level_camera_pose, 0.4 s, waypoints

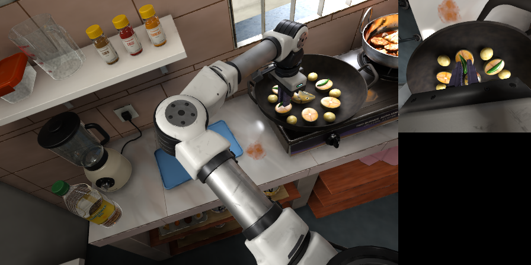R 140 566 506, 0 100 -1, -40 1 92, 12. Base. Camera 1382, -19 78 59, 97 24 0
R535641377500600499460501592012 B500500500

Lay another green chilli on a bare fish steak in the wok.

R535646377500600499460501592023
